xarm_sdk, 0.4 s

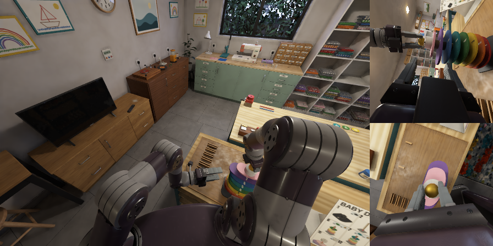R 268 -403 360, -4 -37 -93, -100 9 0, 35. L 279 -228 300, 1 -100 -1, -1 1 -100, 70. Base. Camera 23 -15 943, 72 -10 -69, -14 -99 0
right.set_servo_cartesian([267.5, -402.8, 359.6, 179.7, -21.9, -95.1])
right.set_gripper_position(314)
left.set_servo_cartesian([279.3, -227.8, 300.2, -90.5, -0.5, -179.6])
left.set_gripper_position(630)
base.move(0.0, 0.0, 0.0)

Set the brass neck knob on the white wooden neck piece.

right.set_servo_cartesian([267.2, -402.2, 361.0, 179.7, -21.9, -95.1])
right.set_gripper_position(450)
left.set_servo_cartesian([278.9, -227.2, 300.4, -90.4, -0.5, -179.6])
base.move(0.1, 0.0, 0.0)
